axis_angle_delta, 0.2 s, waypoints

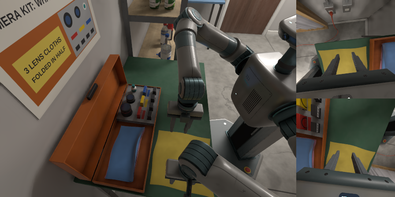R 510 137 880, 3 2 -100, -98 21 -3, 51. L 550 344 871, 1 -3 -100, 97 -23 2, 50. Base. Camera 668 466 1503, -5 -65 -76, -100 10 -2

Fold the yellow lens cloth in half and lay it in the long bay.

right position: -2.5 0.1 -2.1; rotation: 0.04 0.47 -0.88 2.7
left position: -1.0 0.0 -2.0; rotation: -0.03 0.61 -0.79 1.8
base: 0.0 0.0 0.0
